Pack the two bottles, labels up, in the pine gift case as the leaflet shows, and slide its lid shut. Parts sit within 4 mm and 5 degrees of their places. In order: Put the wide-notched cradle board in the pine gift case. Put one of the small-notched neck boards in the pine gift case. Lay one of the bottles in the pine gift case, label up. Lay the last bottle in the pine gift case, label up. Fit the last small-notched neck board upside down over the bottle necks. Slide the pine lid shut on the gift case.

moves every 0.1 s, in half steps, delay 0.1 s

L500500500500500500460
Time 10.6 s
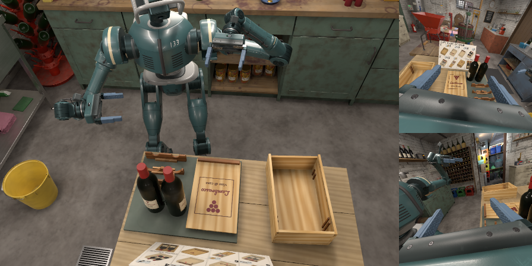C552 R416711445599507512512499401110e353761490 L513680460478529407403505525110e578717522

R495508496501502502500 L495508496503502497460
R486522492500506508500 L487520488509502492460
R471544485500512515500 L475534478515504484460
R458562479503518520500 L467548470521506479460
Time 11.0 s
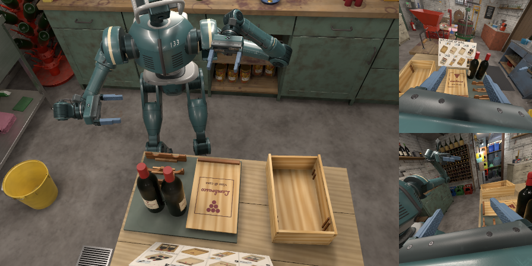C552 R413716443599513508508500400110e350761493 L511684458478536409404509527078e576716517

R453572476503522524500 L462556466526508476460
R452576473503524526500 L463560464528508475463
R448578472502524528500 L465562465527508472500
R445578474502522528500 L465562465527510472500
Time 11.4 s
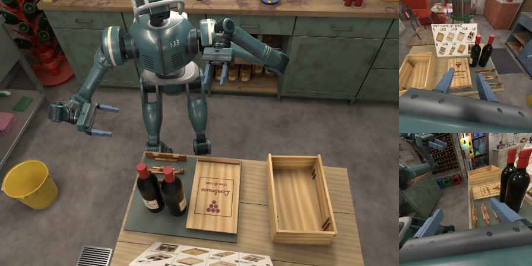C552 R404729439596528494493502400110e344761500 L504695451481554418408519534046e571715506

R449574475501522525500e477500535 L466560467526512474500e471486458
R451572475502522523500 L468562466526512474500e477482466
R458562481502518521500 L470564466524514474500e477480470
R468544487501512517500 L473566465524516474500e472490467
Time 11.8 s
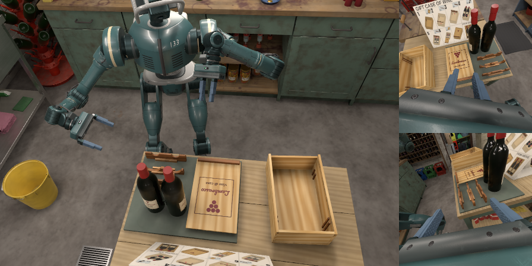C552 R393745434587545480477501403110e338761507 L497709444487572432416528546032e564713496

R482526491502508509500 L477568466522518475500e472504469
R493510496 L480568467521520477500
L484570468521524479500
L491570468520526483500
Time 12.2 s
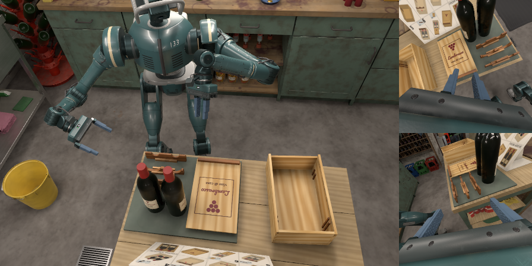C552 R390750432583550476472500404110e336760510 L492723436492584447429533562032e558713489

L494572469521528485500
L496572470523526486500
L496574472525526486500
L496574472526526489500
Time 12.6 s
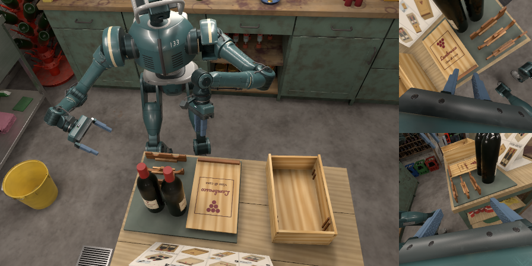C552 R390750432583550476472500404110e336760510 L491739430493593463447528580032e554717485

L498574470526524489500
L498574470528524489500
L500572473528524489500
L500570473528522489500
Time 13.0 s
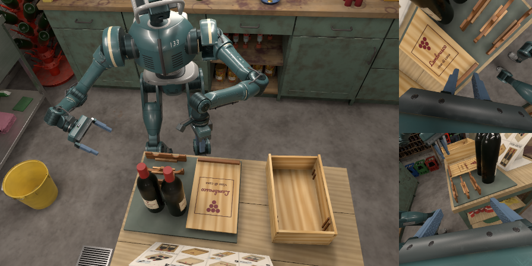C552 R390750432583550476472500404110e336760510 L491755424495599484465514592032e547721481

L500560477523518492500
L499542483516512494500
L501524490509508496500
hold
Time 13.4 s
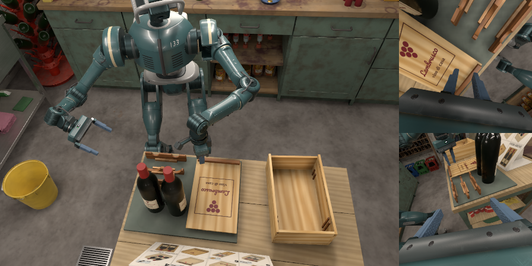C552 R390750432583550476472500404110e336760510 L491767419500600500477500597032e537723475

hold
hold
B499501495
B497502482
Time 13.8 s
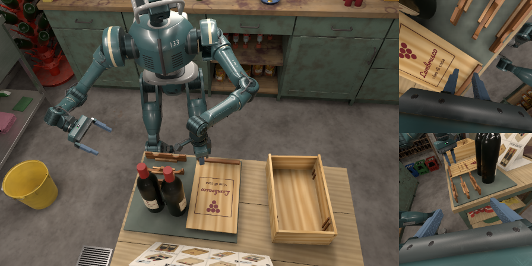C552 R389750432583550476472501404110e336760511 L491767419500600500478500597032e537723475

B494504465
B492506449
B490507438
R500500500499500502500 B490508433
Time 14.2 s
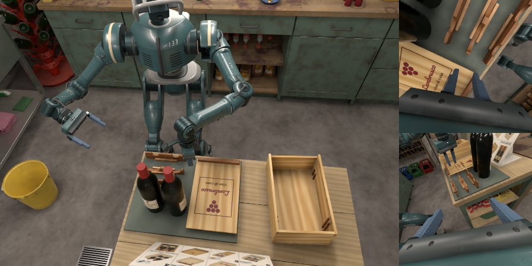C552 R376750444579550464459501409110e333760529 L474767417500600500491500600032e528723467

L500500500 B489508433
B490508438
B492506449
B495505463
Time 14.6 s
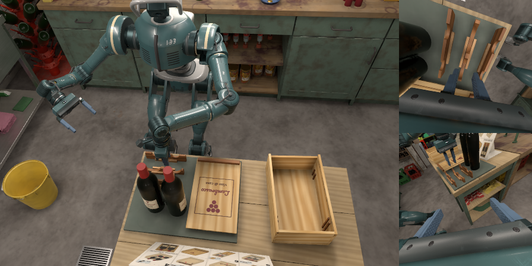C552 R360749463571550451443500418110e334760554 L452767419500600500509500600032e514723457

B497502480
hold
hold
hold
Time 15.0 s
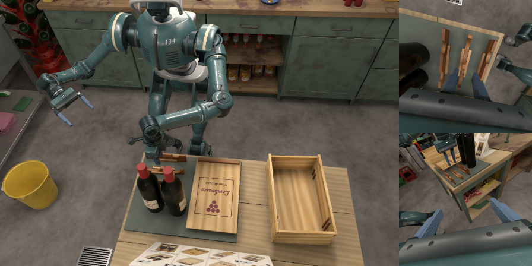C552 R357750467569550448440500420110e335760559 L448767419500600500513500599032e511723456

hold
hold
L502516499
L503532497
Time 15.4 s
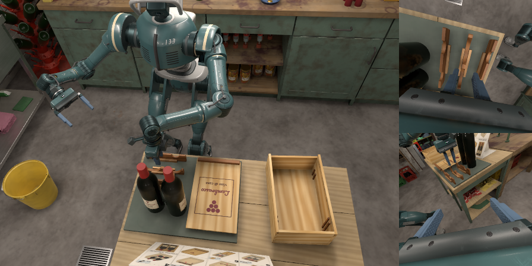C552 R357750467569550448440500420110e334760559 L448768419500600500513500599032e511724456

L504546495502498501500
L504552495
L503552497
L502548499
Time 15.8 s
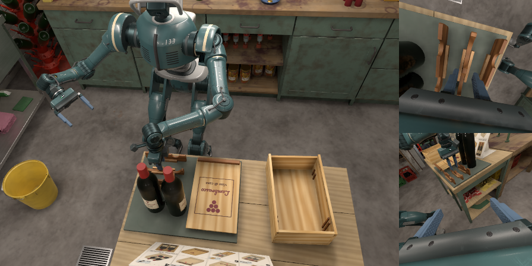C552 R357750467569550448440500420110e334760559 L449778418500600501512499599032e511728457

L501540498
L500532500
L500518500
hold
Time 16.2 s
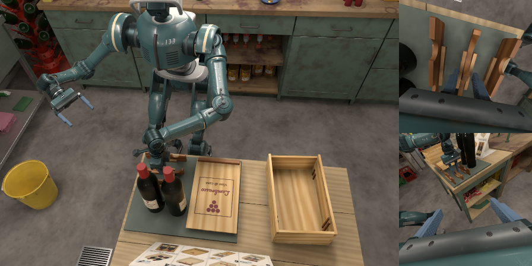C552 R357750467569550448440500420110e334760559 L449785418500600501512499599032e511731458

hold
L500500500500500500468
hold
hold
hold
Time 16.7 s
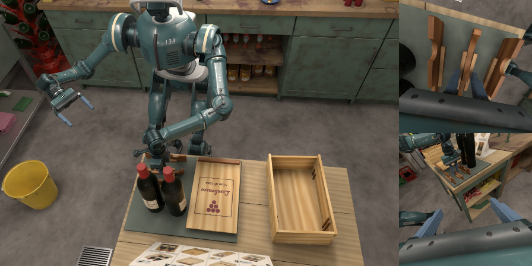C552 R357750467569550448440500420110e334760559 L449785418500600501512499599022e511731458

hold
hold
hold
hold
L500480500
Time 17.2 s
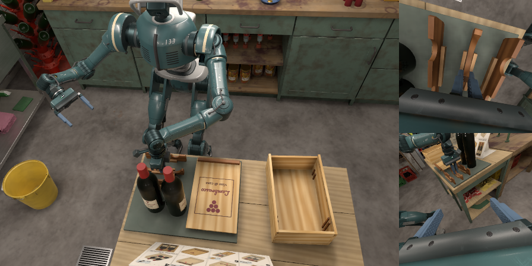C552 R357750467569550448440500420110e334760559 L449785418500600501512499599011e511731458

L502462501
L509448496496500501500
L524446495492498500500
L552450486483498501500
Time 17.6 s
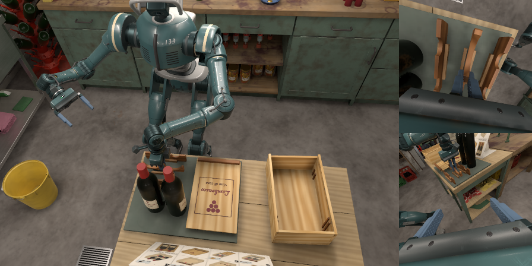C552 R357750467569550448440500420110e334760559 L450777418499600498512502599011e512728457

L575460480472498502500
L591466474466498503500
L597470474466498503500
L600470473466496503500
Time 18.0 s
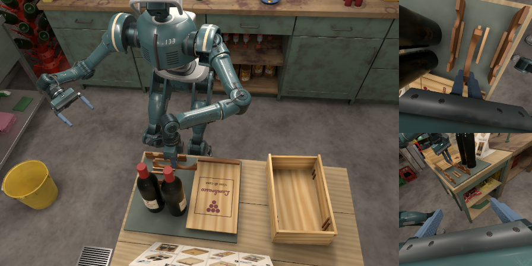C552 R357750467569550448440500420110e334760559 L467768413498597478510522597011e529724460

L599470475466496503500
L599468475468496501500
L599470475472498502500
L601470475477498502500
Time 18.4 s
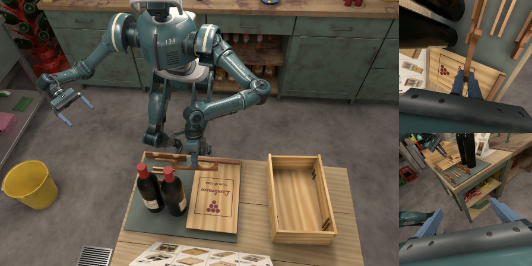C552 R357750467569550448440500420110e334760559 L490761408498588453507547588011e553721473

L602470478483496501500
L600472479491494502500
L597474481497494503500
L599474481505496504500
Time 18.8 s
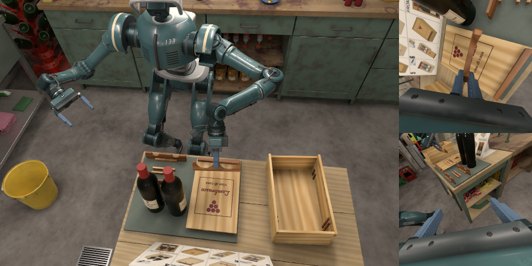C552 R357750467569550448440500420110e334760559 L512755403498584445503555584011e565717485

L601476484512496501500
L600478485520494502500
L601482490527494502500
L601486496531496501500
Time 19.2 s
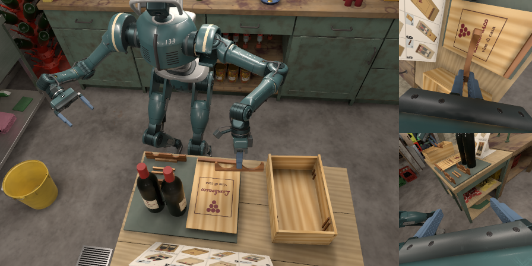C552 R357750467569550448440500420110e334760559 L531750401498589454499546589011e568715489

L603492503531498501500
L602500509527500500500
L604504514526502497500
L603510520526504497500
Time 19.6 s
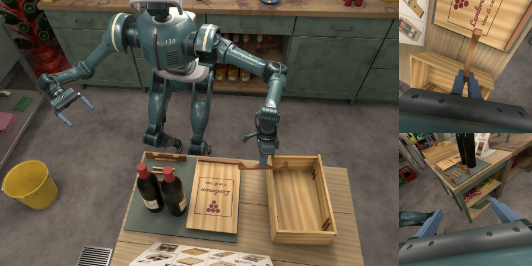C552 R357750467569550448440500420110e334760559 L556749402498597477499523597011e566714486

L602512523526504497500
L600516527524506497500
L594518527522506496500
L575516522518504495500
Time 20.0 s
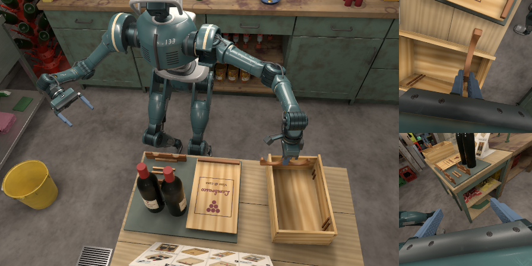C552 R357750467569550448440500420110e334760559 L577753408498600494503506600011e563713482

L550510515511504497500
L525504507505502497500
hold
L500500500501500498500
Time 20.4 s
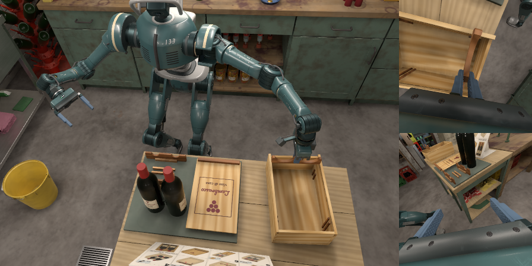C552 R357750467569550448440500420110e334760559 L584754410500600500505500600011e561712480

hold
L502502501
L507508506
L509516511500498500500
